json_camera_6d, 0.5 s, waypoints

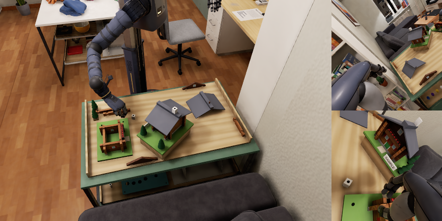R -261 19 1335, -4 72 70, 93 28 -24, 24, tips 15 27 124, 24 66 125, 6 66 125, -10 41 65, -22 39 59. L 290 -660 1526, 3 84 54, -8 -54 84, 96, tips 15 12 123, 21 -106 124, 4 -106 125, -13 -107 122, -28 -104 102. Base. Camera 1144, -1 -67 -74
{"right": {"position": [-0.261, 0.019, 1.335], "rotation": [0.364, -0.638, 0.678, 0.931, 0.279, -0.236], "gripper": 0.024, "thumb": [0.015, 0.027, 0.124], "index": [0.024, 0.066, 0.125], "middle": [0.006, 0.066, 0.125], "ring": [-0.010, 0.041, 0.065], "little": [-0.022, 0.039, 0.059]}, "left": {"position": [0.290, -0.660, 1.526], "rotation": [-0.996, 0.067, -0.051, -0.079, -0.540, 0.838], "gripper": 0.096, "thumb": [0.015, 0.012, 0.123], "index": [0.021, -0.106, 0.124], "middle": [0.004, -0.106, 0.125], "ring": [-0.013, -0.107, 0.122], "little": [-0.028, -0.104, 0.102]}, "base": [0.000, 0.000, 0.000]}

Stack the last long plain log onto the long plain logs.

{"right": {"position": [-0.281, -0.011, 1.420], "rotation": [0.836, -0.386, 0.389, 0.547, 0.622, -0.559], "gripper": 0.024, "thumb": [0.015, 0.027, 0.124], "index": [0.024, 0.067, 0.125], "middle": [0.006, 0.066, 0.125], "ring": [-0.010, 0.041, 0.065], "little": [-0.021, 0.039, 0.058]}, "left": {"position": [0.291, -0.660, 1.526], "rotation": [-0.996, 0.067, -0.051, -0.079, -0.539, 0.838], "gripper": 0.096, "thumb": [0.015, 0.012, 0.123], "index": [0.021, -0.106, 0.124], "middle": [0.004, -0.106, 0.125], "ring": [-0.013, -0.107, 0.122], "little": [-0.028, -0.104, 0.102]}, "base": [0.000, 0.000, 0.000]}
